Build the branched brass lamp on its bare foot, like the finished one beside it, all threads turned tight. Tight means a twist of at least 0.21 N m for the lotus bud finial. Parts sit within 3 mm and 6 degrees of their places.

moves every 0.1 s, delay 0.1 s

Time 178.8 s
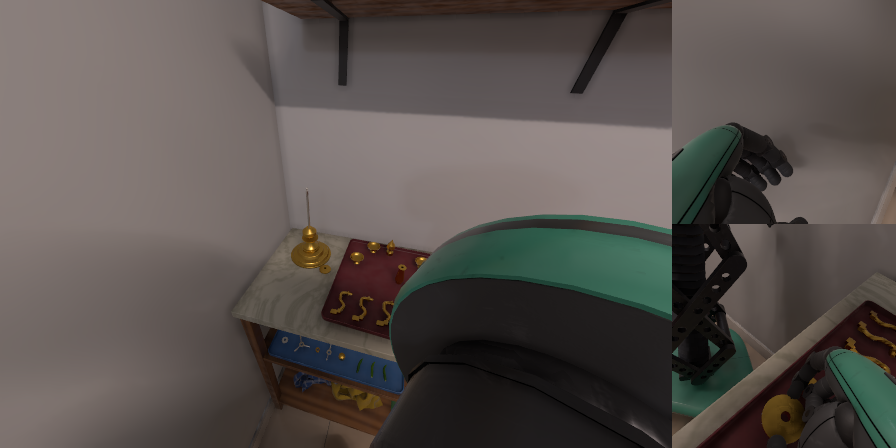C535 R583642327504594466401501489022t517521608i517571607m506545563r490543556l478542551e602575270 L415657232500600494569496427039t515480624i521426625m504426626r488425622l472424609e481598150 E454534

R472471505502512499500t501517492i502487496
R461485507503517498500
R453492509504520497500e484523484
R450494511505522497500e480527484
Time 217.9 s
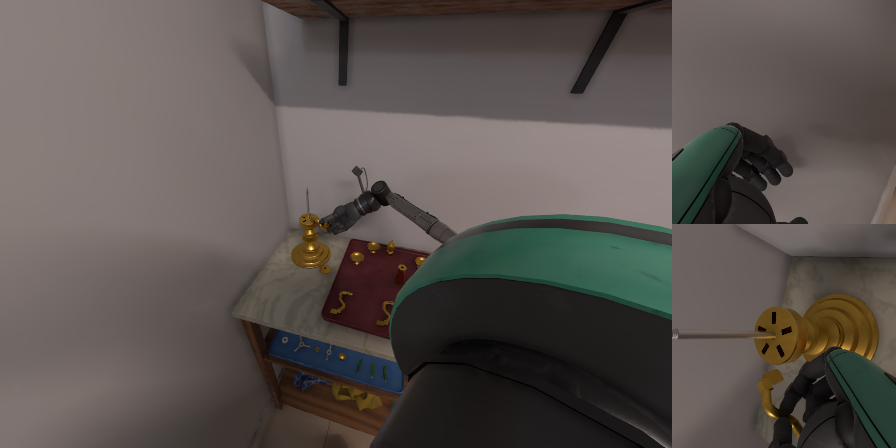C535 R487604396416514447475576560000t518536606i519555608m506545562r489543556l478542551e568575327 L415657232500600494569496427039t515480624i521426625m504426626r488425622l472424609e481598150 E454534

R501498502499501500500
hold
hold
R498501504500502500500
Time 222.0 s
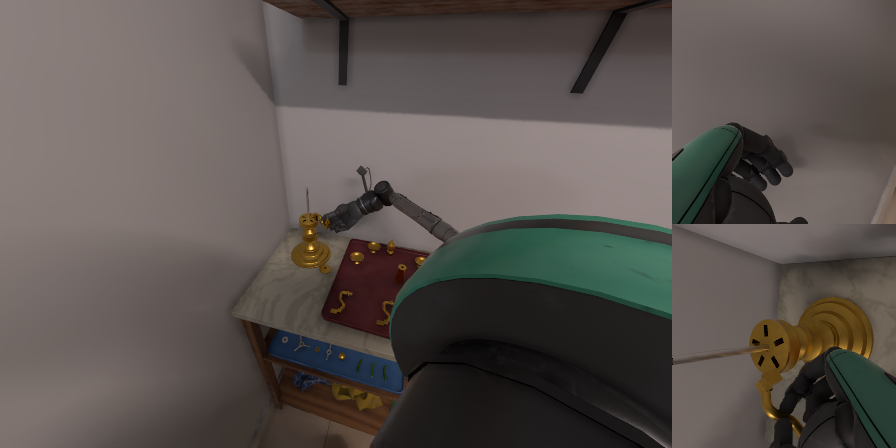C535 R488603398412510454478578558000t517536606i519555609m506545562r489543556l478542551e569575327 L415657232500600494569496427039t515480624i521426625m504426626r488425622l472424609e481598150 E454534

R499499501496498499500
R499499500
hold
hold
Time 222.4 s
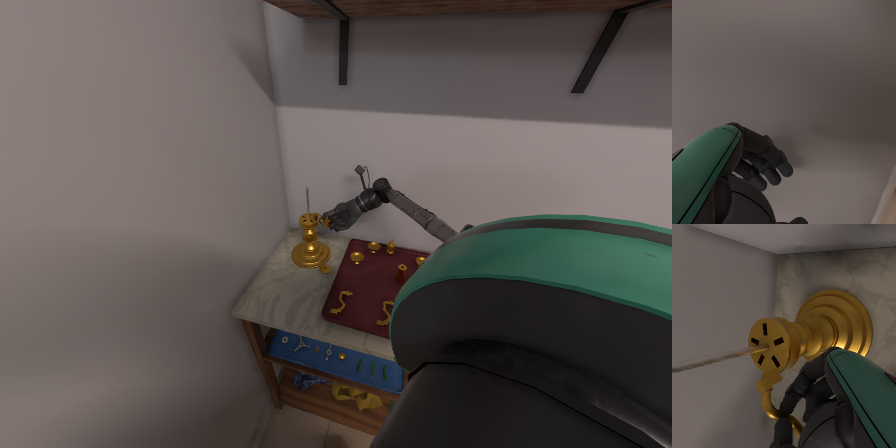C535 R488602398413508451478582553000t517536606i519555609m506545562r489543556l478542551e566574329 L415657232500600494569496427039t515480624i521426625m504426626r488425622l472424609e481598150 E454534

hold
R495503506500500499500
R491507511
R491507508
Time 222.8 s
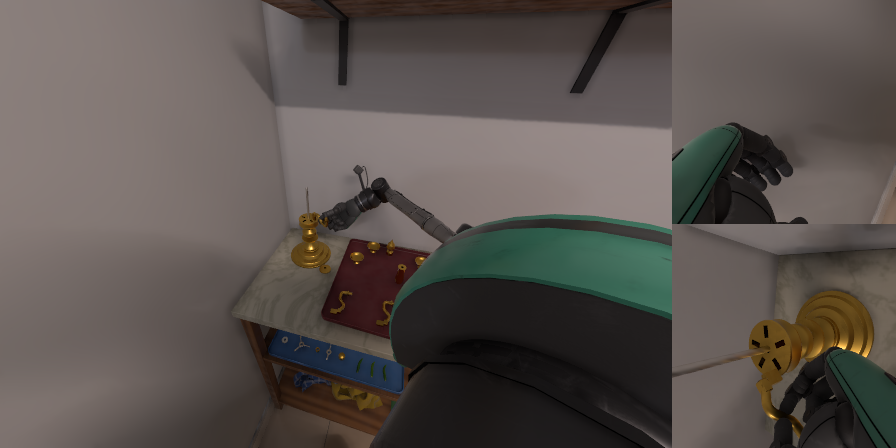C535 R486603400413509451478582553000t517536606i519555609m506545562r489543556l478542551e564574329 L415657232500600494569496427039t515480624i521426625m504426626r488425622l472424609e481598150 E454534

R495505502
R498502499t502505498i502493495
R499502498
R499502499
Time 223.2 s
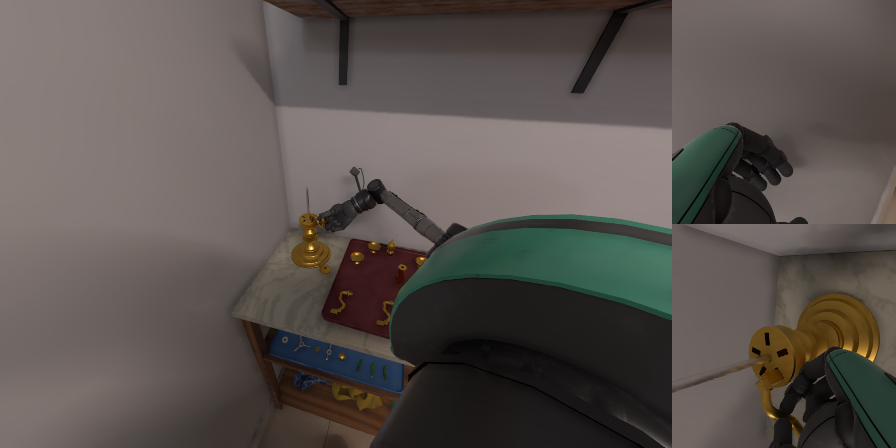C535 R484605401413509451479582553000t518536606i519555608m506545562r489543556l478542551e560575331 L415657232500600494569496427039t515480624i521426625m504426626r488425622l472424609e481598150 E454534

R499503500
R500504500
R500504500
R501502500
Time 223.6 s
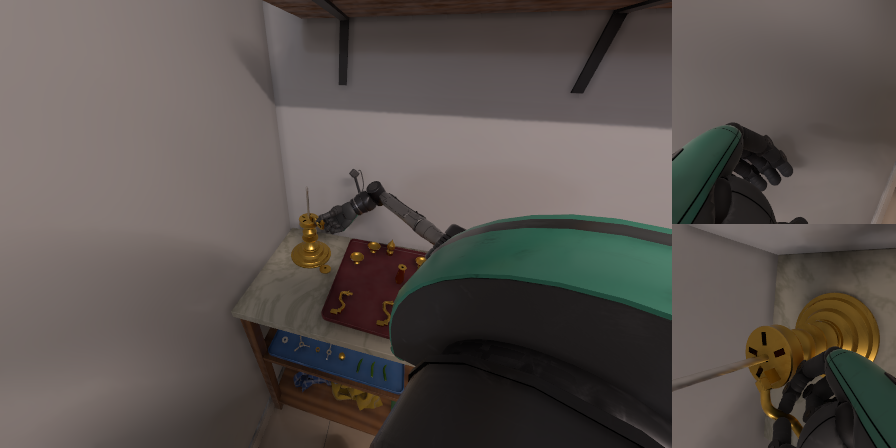C535 R484607401413509451479582553000t518536606i520555608m506545562r489543556l478542551e560575330 L415657232500600494569496427039t515480624i521426625m504426626r488425622l472424609e482598150 E454534

hold
hold
hold
R500505500
R500510499501501500500
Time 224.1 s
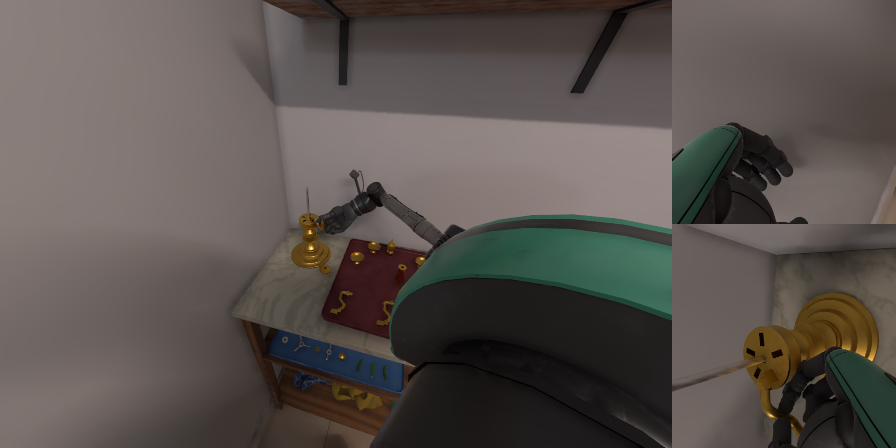C535 R484607401413509451479582553000t518536606i520555608m506545562r489543556l478542551e560576330 L415657232500600494569496427039t515480624i521426625m504426626r488425622l472424609e481598150 E454534

R498510499501504500500
R497506498500507500500
R495502496500512500500
R493501494500516500500
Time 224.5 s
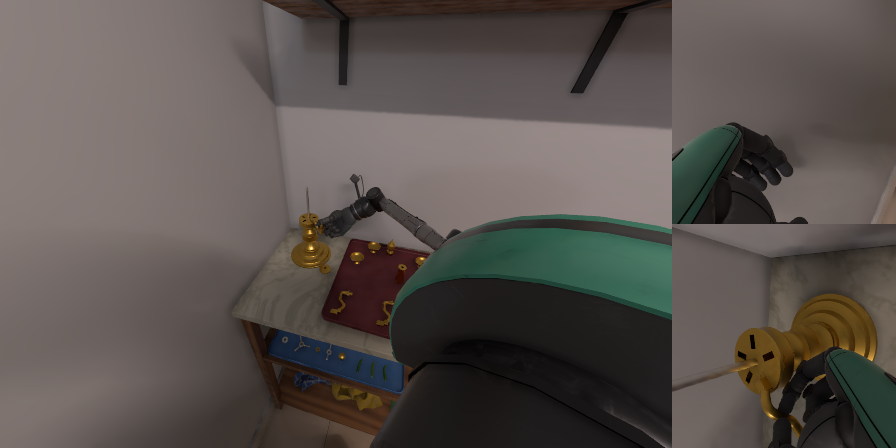C535 R483611401411509456481582555000t518536606i520554608m506545562r489543556l478542551e562577329 L415657232500600494569496427039t515480624i521426625m504426626r488425622l472424609e481598150 E454534

R491500494500518500500
R491500495500519500500e526493489
R490500495499519500500e522489493
R490501495499519500500e518485497
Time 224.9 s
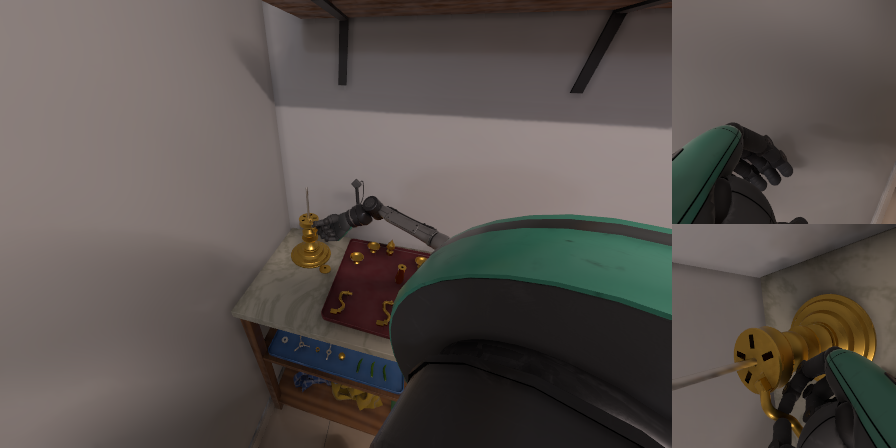C535 R480611400403510480496582558000t518535606i520554608m506545562r489543556l478542551e573577323 L415657232500600494569496427039t515480624i521426625m504426626r488425622l472424609e481598150 E454534

R490500496500519501500
R490500497500518501500
R489500497500518500500
R488500497500518500500
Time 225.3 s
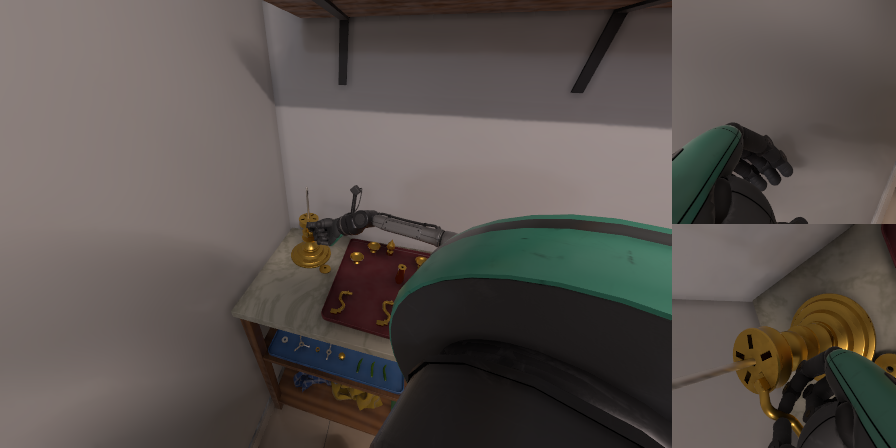C535 R476611399401509507512582556000t518536606i520554608m506545562r489543556l478542551e579570322 L415657232500600494569496427039t515480624i521426625m504426626r488425622l472424609e481598150 E454534

R487499498500519501500e487537485
R488499500500520500500e477554477
R489498501500520500500e466558472
R490499501500520500500e458555471
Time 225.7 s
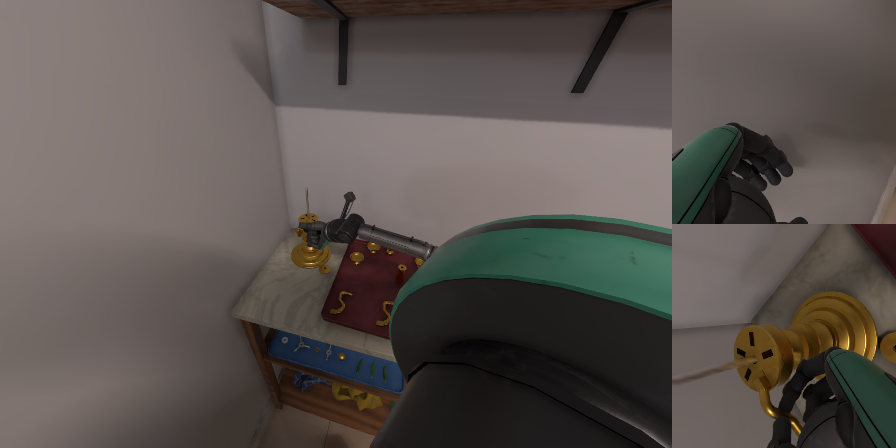C535 R471611400406509533526582551000t519536606i520555608m506545562r489543556l478542551e574582317 L415657232500600494569496427039t515480624i521426625m504426626r488425622l472424609e481598149 E454534

R490498502500520500500e454544474
R490499503500518500500e454535479
R491499503500515500500e460524484
R494500502500512500500e469515488
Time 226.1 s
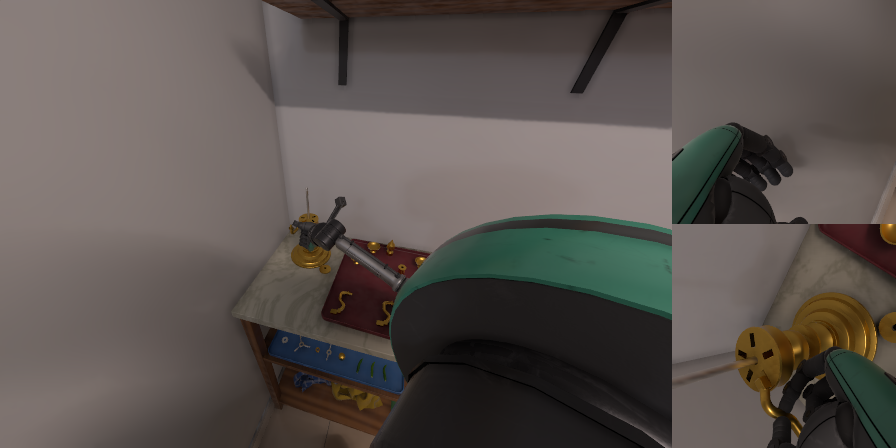C535 R468611402418509557539582543000t519536606i520555608m506545562r489543556l478542551e558600307 L415657232500600494569496427039t515480624i521426625m504426626r488425622l472424609e481598150 E454534

Re482507493
R498500499
R499501499499501499500
hold
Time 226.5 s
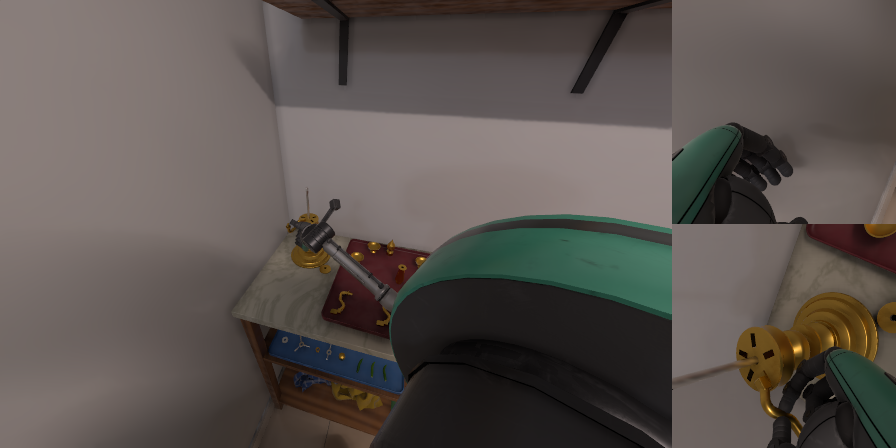C535 R467611403425508565543582539000t519536606i520555608m506545562r489543556l478542551e550604304 L415657232500600494569496427039t515480624i521426625m504426626r488425622l472424609e481598150 E454534

hold
R499502500
R499504500e495504495
hold
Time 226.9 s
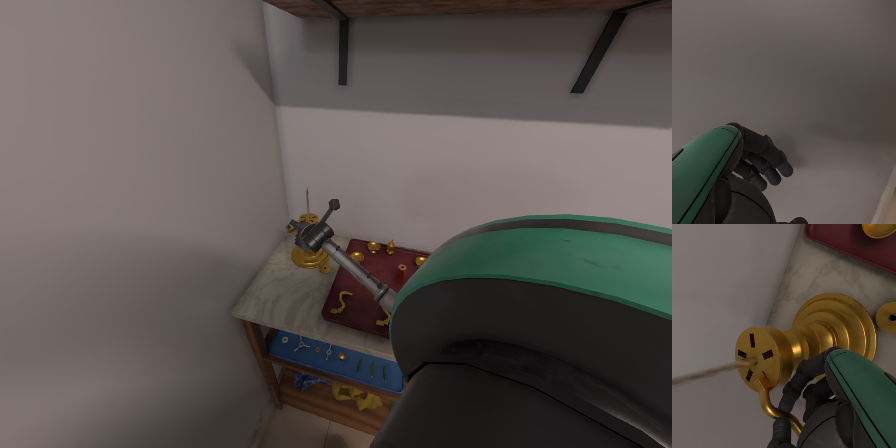C535 R467611403425509566543582538000t518536606i520555608m506545562r489543556l478542551e549604304 L415657232500600494569496427039t515480624i521426625m504426626r488425622l472424609e481598150 E454534

hold
R499501499
hold
Rt501504498i500494496
Rt500501500i500498499
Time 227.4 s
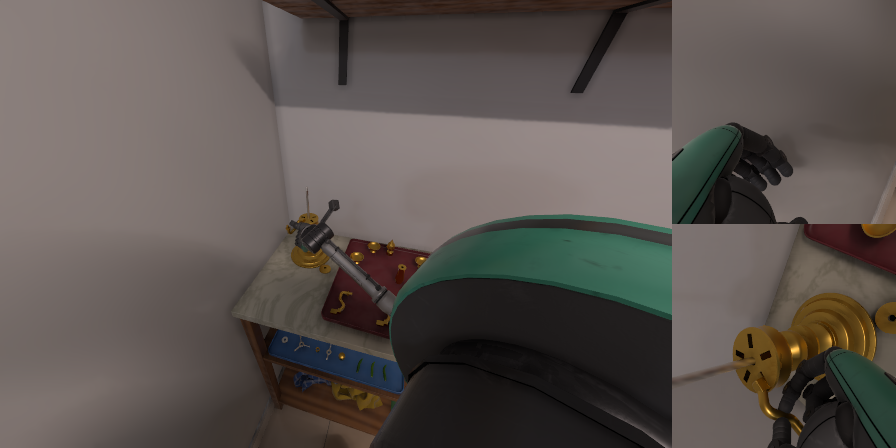C535 R467612403425509566544582538000t518536606i520555608m506545562r489543556l478542551e548605303 L415657232500600494569496427039t515480624i521426625m504426626r488425622l472424609e481598150 E454534

Rt500499500i500501500
Rt500499500
Rt500498500i500502500
Rt500497500i500503500
